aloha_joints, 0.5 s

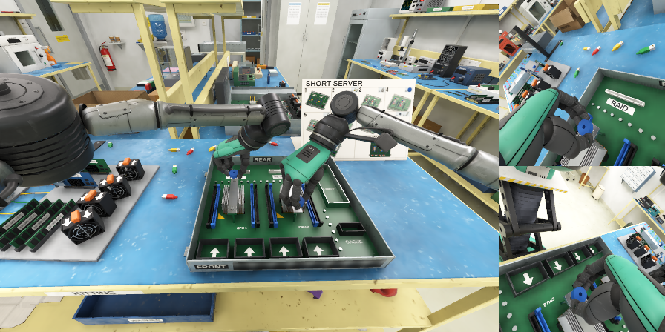R joints 87 44 -74 90 119 -90 -73, 458 -116 98, -4 -1 -100, -53 85 1, 17, tips 15 29 124, 24 59 126, 6 62 125, -10 43 56, -22 42 51. L joints 110 10 -104 78 74 -104 126, 561 45 97, -1 2 -100, -48 -88 -1, 18, tips 15 -30 124, 24 -63 125, 7 -62 125, -10 -43 56, -22 -42 51. Torso joints 221. Base. Camera 158 0 433, 79 0 -61, 0 -100 0
[1.925, 0.169, -1.819, 1.369, 1.296, -1.820, 2.197, 0.19, 0.015, -0.030, 0.124, 0.024, -0.063, 0.125, 0.007, -0.062, 0.125, -0.010, -0.043, 0.056, -0.022, -0.042, 0.051, 1.521, 0.765, -1.286, 1.576, 2.069, -1.579, -1.280, 0.18, 0.015, 0.029, 0.124, 0.024, 0.059, 0.126, 0.006, 0.062, 0.125, -0.010, 0.043, 0.056, -0.022, 0.042, 0.051, 0.221, 0.000, 0.000, 0.000]

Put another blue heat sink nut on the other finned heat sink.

[1.896, 0.151, -1.828, 1.333, 1.294, -1.824, 2.206, 0.03, 0.017, -0.047, 0.119, 0.022, -0.054, 0.122, 0.006, -0.055, 0.123, -0.010, -0.043, 0.056, -0.022, -0.042, 0.051, 1.490, 0.759, -1.291, 1.557, 2.058, -1.565, -1.308, 0.03, 0.018, 0.049, 0.117, 0.022, 0.048, 0.122, 0.006, 0.054, 0.122, -0.010, 0.043, 0.056, -0.022, 0.042, 0.051, 0.221, 0.000, 0.000, 0.000]
